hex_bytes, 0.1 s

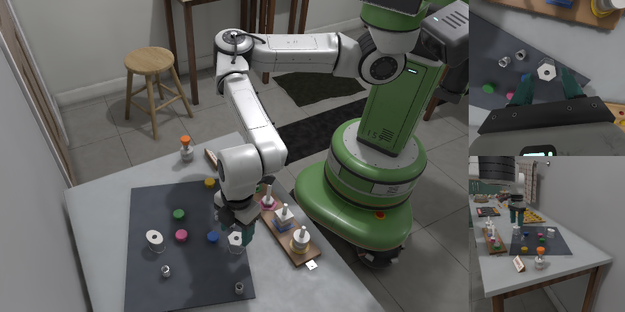R 10 730 487, 0 100 0, 76 0 -66, 54. Base. Camera 802, 0 70 71, 100 -1 0

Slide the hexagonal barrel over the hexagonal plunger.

8087F88458008008006CC800800800
